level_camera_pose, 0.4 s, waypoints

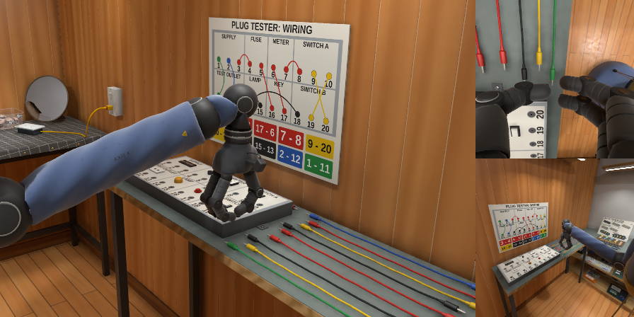R -5 464 1039, -5 100 -3, -78 -5 -62, 11, tips 0 -17 158, 15 16 160, -15 16 160. Base. Camera 546, 0 30 95, 100 -1 0
R499616510495600497422495438011t500500500i500500500m500500500 B500500500

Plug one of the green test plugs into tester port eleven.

R507629500488599506423494437010t500499499
